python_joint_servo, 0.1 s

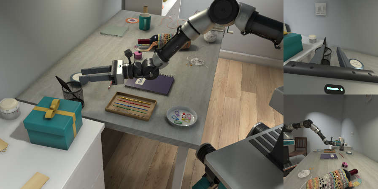R joints 63 75 25 73 141 43 4, 656 -547 131, 90 -41 -12, -42 -91 -6, 50. Torso joints 168. Camera 886 385 728, -38 -71 -59, -89 45 4
arm.servo_j([1.100, 1.304, 0.428, 1.280, 2.457, 0.752, 0.071])
arm.gripper.move(0.050)
torso.move(0.168)

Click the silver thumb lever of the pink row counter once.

arm.servo_j([1.212, 1.186, 0.438, 1.360, 2.375, 0.523, 0.271])
